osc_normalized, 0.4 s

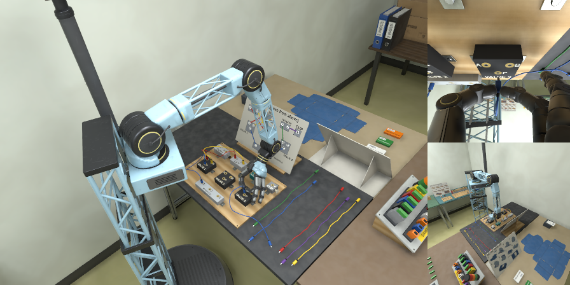R 473 68 86, -67 -27 -69, 34 -94 3, 5, tips 0 -16 159, 30 93 176, 0 12 160, -30 94 177. Camera 100 -960 1393, 17 74 -66, 94 -32 -11

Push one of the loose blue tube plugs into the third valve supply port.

[-0.007, 0.002, -0.049, 0.031, 0.018, 0.002, 1.00, 0.000, 0.000, 0.000, 0.000, 0.000, 0.000, 0.000, 0.000, 0.000, 0.000, 0.000, 0.000]
